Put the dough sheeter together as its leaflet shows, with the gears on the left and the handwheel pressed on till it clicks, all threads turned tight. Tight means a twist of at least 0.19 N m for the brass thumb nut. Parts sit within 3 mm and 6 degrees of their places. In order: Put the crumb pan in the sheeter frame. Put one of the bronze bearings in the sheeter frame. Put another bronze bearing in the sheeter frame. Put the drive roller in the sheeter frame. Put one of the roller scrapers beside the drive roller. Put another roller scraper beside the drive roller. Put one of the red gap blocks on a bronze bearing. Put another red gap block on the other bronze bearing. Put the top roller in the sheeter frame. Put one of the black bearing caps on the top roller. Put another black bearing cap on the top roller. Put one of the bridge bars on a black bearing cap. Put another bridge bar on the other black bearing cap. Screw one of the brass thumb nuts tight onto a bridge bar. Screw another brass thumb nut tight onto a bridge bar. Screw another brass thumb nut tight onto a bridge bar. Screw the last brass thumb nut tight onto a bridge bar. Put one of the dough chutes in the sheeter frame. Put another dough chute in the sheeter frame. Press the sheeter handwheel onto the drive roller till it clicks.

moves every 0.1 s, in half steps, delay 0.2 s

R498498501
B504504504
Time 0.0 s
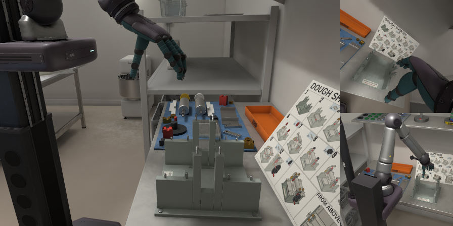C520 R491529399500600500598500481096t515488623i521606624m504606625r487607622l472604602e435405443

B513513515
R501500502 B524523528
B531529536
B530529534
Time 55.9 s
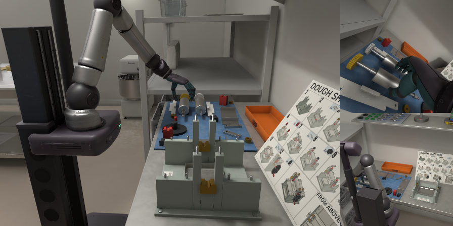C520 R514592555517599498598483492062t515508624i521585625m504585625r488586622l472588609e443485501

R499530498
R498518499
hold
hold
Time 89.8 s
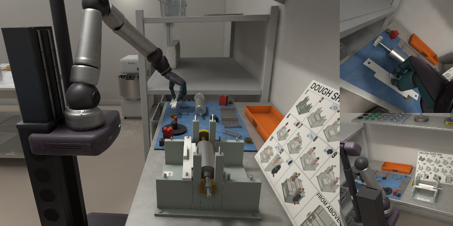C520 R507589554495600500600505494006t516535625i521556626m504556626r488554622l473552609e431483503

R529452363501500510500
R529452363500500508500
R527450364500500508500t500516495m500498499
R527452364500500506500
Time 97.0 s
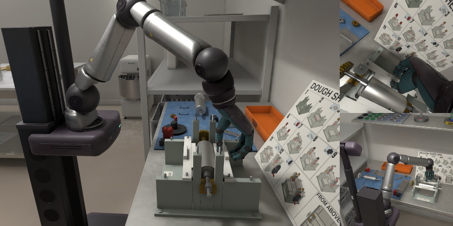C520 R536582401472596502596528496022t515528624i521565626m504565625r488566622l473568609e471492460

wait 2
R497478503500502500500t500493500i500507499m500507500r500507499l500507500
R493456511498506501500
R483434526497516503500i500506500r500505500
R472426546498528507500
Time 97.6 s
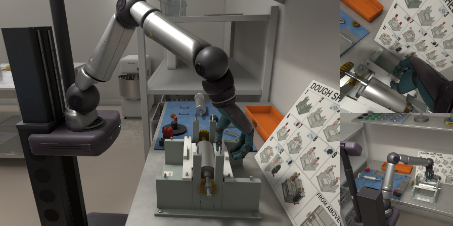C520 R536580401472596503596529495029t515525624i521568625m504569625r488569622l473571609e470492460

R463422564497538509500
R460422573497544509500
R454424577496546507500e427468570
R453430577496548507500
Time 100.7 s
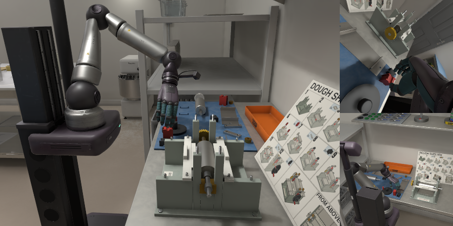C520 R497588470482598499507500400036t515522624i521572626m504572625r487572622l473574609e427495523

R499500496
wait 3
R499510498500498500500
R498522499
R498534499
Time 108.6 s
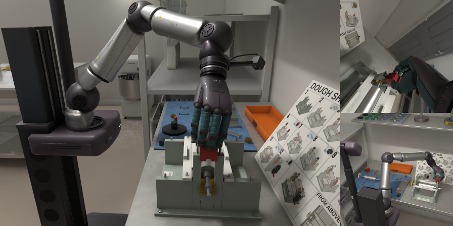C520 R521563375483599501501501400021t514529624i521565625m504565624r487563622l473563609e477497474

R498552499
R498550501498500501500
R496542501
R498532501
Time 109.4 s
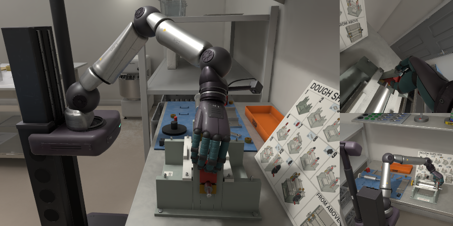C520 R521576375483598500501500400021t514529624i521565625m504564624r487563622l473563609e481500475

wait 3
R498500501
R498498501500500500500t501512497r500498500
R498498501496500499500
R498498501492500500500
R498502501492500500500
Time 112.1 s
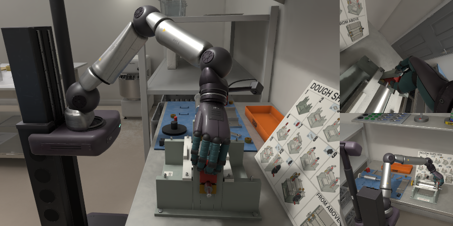C520 R521577375483598503501503400021t515529624i521564625m504564624r487562622l473563609e481500473

R498508501
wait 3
R498498501
hold
hold
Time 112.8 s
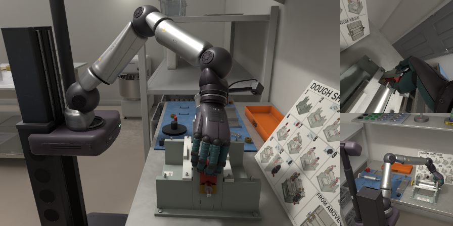C520 R521577375483598505501505400021t515529624i521565625m504564624r487562622l473563609e481500471

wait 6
Rt500506499i500496499r500499500
R498504501t499500500i500499500m500499500r500499500
R498506501t500498500i500502500m500502500r500502500l500502500
Rt500496500i500504500m500505500r500504500l500505500
Rt500494500i500506500m500507500r500510499l500510500
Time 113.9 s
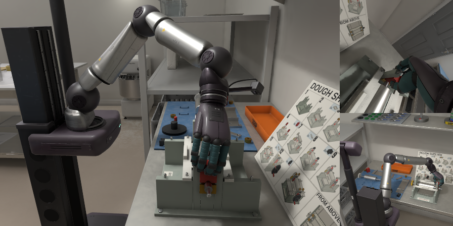C520 R521577375483598505501505400023t515527624i521566625m504565625r487563622l473564609e481500471

R496500501l500509500
Rr501506500
Rt500499500r501502500
hold
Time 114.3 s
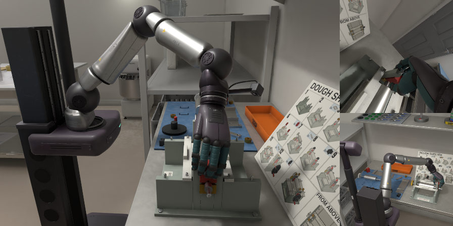C520 R521578375483598505501506400035t515522624i521572625m504572625r487573622l473574609e481500472

Rm500500501
R498498501
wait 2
Rt500512500i500488500m500488500r500489500l499489500
Rt501504500i500498500m500498500r500493500l499494500
Rt500503500i500496500m500496499r500497500l500498500
Rt500501500i500497499m500498499r500493500l500493500
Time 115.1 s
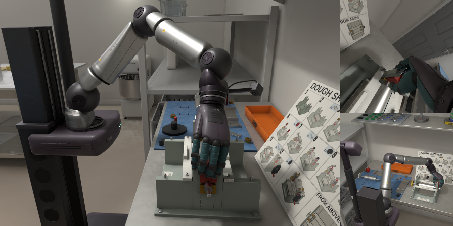C520 R521578375483598505501506400023t515528624i521567626m504566626r488566621l472567610e481500472

Rt500507499i500493499m500495499r500495500l500495500
Rt501512497i500491498m500495499r500493500l500493500
Rt501514496i499491498m501495499r500497499
hold
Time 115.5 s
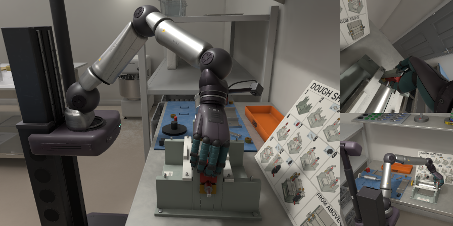C520 R521578375483598505501506400021t515528624i521565626m504564625r487562622l472562610e481500472

R498498501498500501500i499491497r501497499
R498496501496500499500m500495498
R498496501494500500500
R498498501492500500500
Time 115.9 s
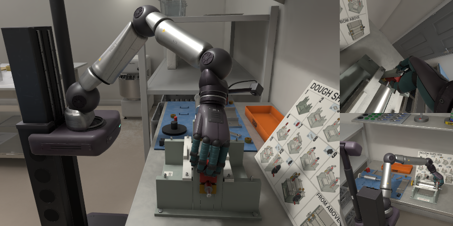C520 R521578375483598505501505400020t515529624i521565625m504564625r488562622l472560610e481500472

R500500500492500500500
R501502502
R498504501
R498506501
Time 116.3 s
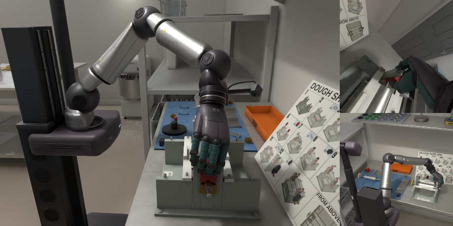C520 R521578375482598501501501400020t515529624i521564625m504563625r488562622l472560610e481500474

hold
hold
hold
R498500501
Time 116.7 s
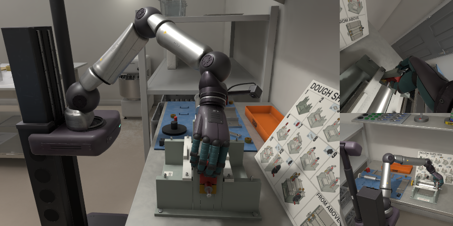C520 R521579375483598500501500400020t515529624i521564625m504563625r488562622l472560610e482501474

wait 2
Rt500507498i500496499m500498499r500498499
Rt500499500i500499500m500499500r500499500
Rt500498500i500502500m500502500r500502500l500502500
Rt500496500i500504500m500504500r500505500l500505500
R498498501t500494500i500507500m500508500r501507499l501510500
Rt500495500r500509500l500510500
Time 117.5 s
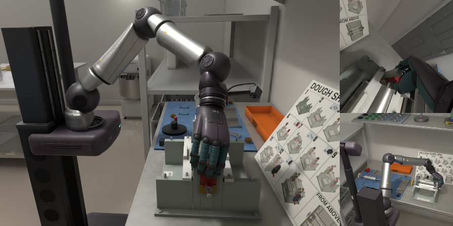C520 R521579375483598500501500400024t515526624i521566625m504565625r488563622l472561610e482501474

Rt500498500i500503500m500504500r500506500l500509499
hold
hold
Rl500501500
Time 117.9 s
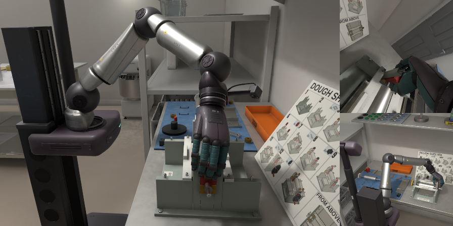C520 R521579375483598500501500400035t515522624i521572625m504572625r488572622l473574609e482501474

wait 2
R498476501
R498450501
R499418502500498500500
R500402508500496500500
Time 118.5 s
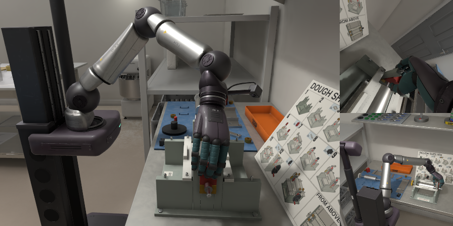C520 R521576375483598500501500400035t515522624i521572625m504572625r488572622l473575609e481500475

R505402530500488500500
R511416555499480498500
R516444585501468498500
R521472609501460498500
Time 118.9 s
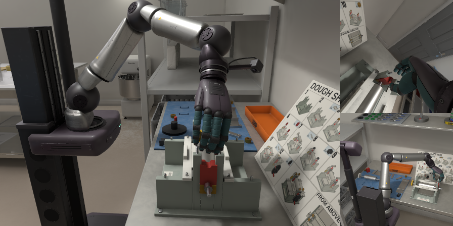C520 R522562377483599499505500400035t515522624i521572625m504572625r488572622l473575609e476496475

R525492624501454498500
R528502632501452498500
R527506636501450498500
R527508636501450498500
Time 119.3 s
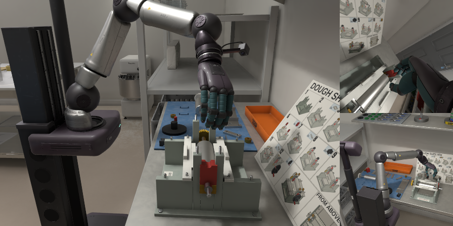C520 R526557395485599496527500404035t515522624i521572625m504572625r488572622l473575609e463488483

R527510636503450497500
R526512634503450497500
R526516634503448497500
R526518634503448497500
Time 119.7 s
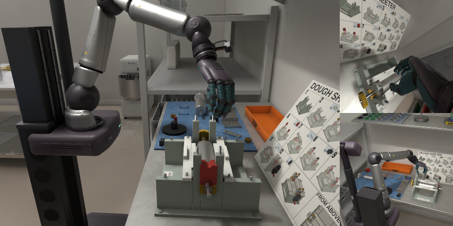C520 R532559421489599492556500417035t515522624i521572625m504572625r488572622l473575609e446481488

R526518634503450497500
R526518634503450497500
R526518634504450499500
R526518632504450499500
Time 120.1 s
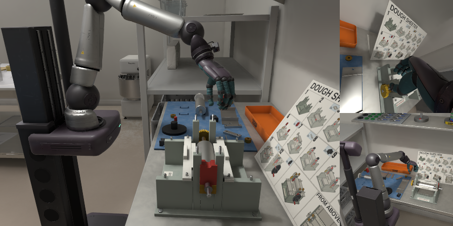C520 R537562443493599490578500438035t515522624i521572625m504572625r488572622l473575609e438479487

R526518632504450499500
R526518632506450498500
R526518632506450498500
R528518632506450498500
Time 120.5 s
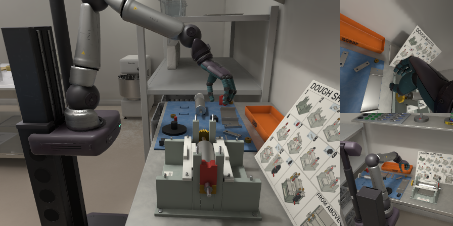C520 R542565466496599490593500463035t515522624i521572625m504572625r488572622l473575609e436478487

R528518632504450499500
R528518632504448499500
R528518632504448499500e533512513
R526518632506450498500
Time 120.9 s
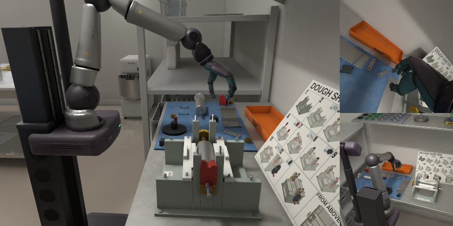C520 R547568488499600492600501491035t515522624i521572625m504572625r488572622l473575609e439479488

R528518634506450498500
R528518632506450500500
R528518632504450501500
R528518632504450501500
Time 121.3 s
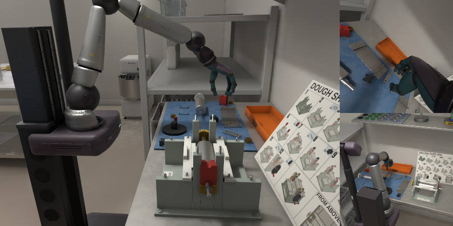C520 R552572511501600494598500521035t515522624i521572625m504572625r488572622l473575609e447482490

R528518632504450501500
R528518632504450501500
R528518632504450501500
R528518632504450501500
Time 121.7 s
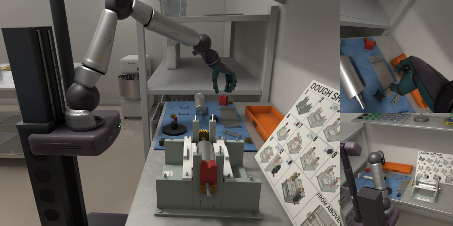C520 R557575533501600496588501548035t515522624i521572625m504572625r488572622l473575609e458487492

R529518629505450503500
R528516627505450503500
R528518619505454503500e578578535
R523520608504458501500
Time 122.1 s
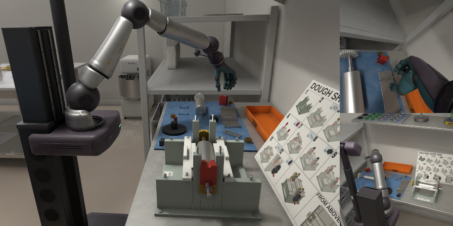C520 R562578553501600498573501568035t515522624i521572625m504572625r488572622l473575609e468494494

R519530588502466501500
R512538567502474501500
R508540541502484499500
R503536524502490499500
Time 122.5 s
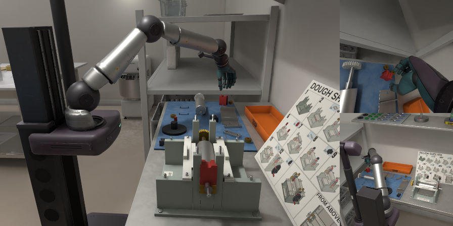C520 R566583572500600499554501584035t515522624i521572625m504572625r488572622l473575609e482510501

R501522510
R499512502
hold
hold
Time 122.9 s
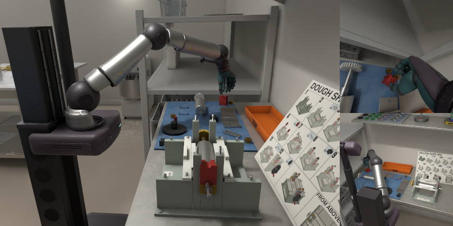C520 R567588575500600500550500587035t515522624i521572625m504572625r488572622l473575609e484514503

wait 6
R499508496
R499518496500498500500
R499530498
R498534499
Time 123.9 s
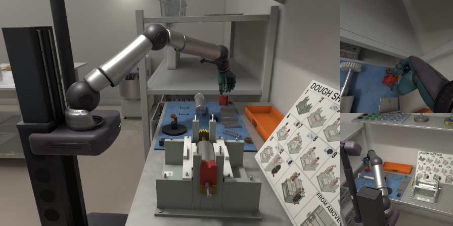C520 R567589575500600500550500587035t515522624i521572625m504572625r488572622l473575609e485515502

R498530499
R498524499
hold
R498506499
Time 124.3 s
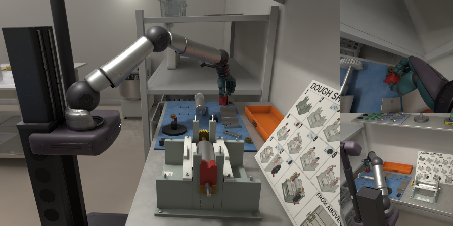C520 R567594575500600500549500587035t515522624i521572625m504572625r488572622l473575609e486516503

hold
hold
hold
Rt500506500i500494500m500494500r500494500l500494500
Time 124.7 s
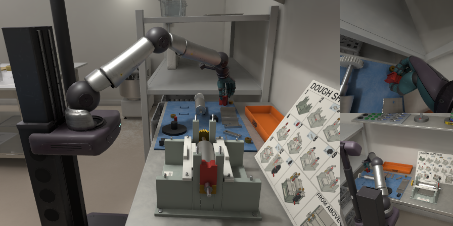C520 R567596575500600500549500587035t515522624i521572625m504572625r488572622l473575609e486517503

Rt500502500i500498500m500499500
Rt501506499i500497499m500498499r500494500l500494500
Rt500504500i500495500m500495500r500494500l500495500
Ri500496500m500495500r500494500l500495500
Ri500496500m500496500l500496500
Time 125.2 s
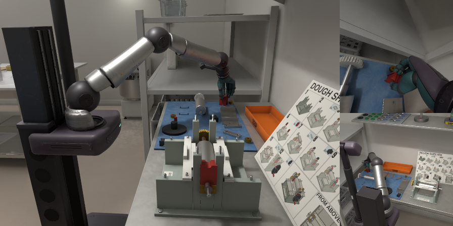C520 R567596575500600500549500587027t515527624i521568625m504569625r488566622l473568609e486517503

Rt500498500i500501500m500495500r500499499
Rt500505499i500497500m500499500r500498499l500498500
Rt501511497i500495499m500499499
Rt501516496i500492498m500499499
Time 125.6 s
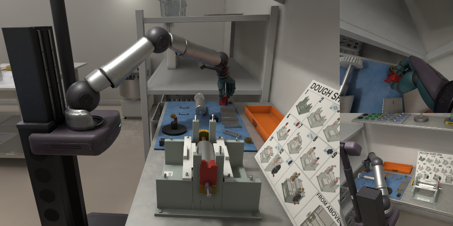C520 R567596575500600500549500587023t515526624i521566626m504563626r488562621l473563609e486517503

Rm500498499
R498496499i500492498m500496499r500498499l500499500
R497494497
R496482493
